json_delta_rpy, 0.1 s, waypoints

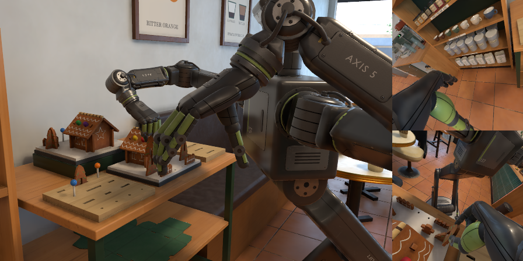R 378 -262 948, -10 -12 -99, -78 63 0, 14, tips 15 27 124, 15 66 125, 7 45 63, -10 42 56, -22 41 51. L 306 400 1085, 0 0 -100, -100 0 0, 96, tips 15 12 123, 21 -106 124, 4 -106 125, -13 -107 122, -28 -104 102. Base. Camera 382 860 1236, -14 -97 -22, -99 13 2

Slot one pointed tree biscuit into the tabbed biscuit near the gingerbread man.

{"right": {"position": {"x": 0.4, "y": 0.1, "z": -5.1}, "rotation": {"roll": 0.8, "pitch": -0.5, "yaw": -0.6}, "grip": 0.00, "thumb": {"thumb_x": 0.3, "thumb_y": 8.0, "thumb_z": -1.5}, "index": {"index_x": 1.0, "index_y": -7.8, "index_z": -1.8}, "middle": {"middle_x": 0.0, "middle_y": -0.5, "middle_z": 0.6}, "ring": {"ring_x": 0.4, "ring_y": -1.1, "ring_z": 1.2}, "little": {"little_x": 0.4, "little_y": 0.0, "little_z": 0.0}}, "left": {"position": {"x": 0.4, "y": 0.4, "z": -0.2}}, "base": {"forward": 0.2, "left": -0.1, "turn_left": 0.0}}
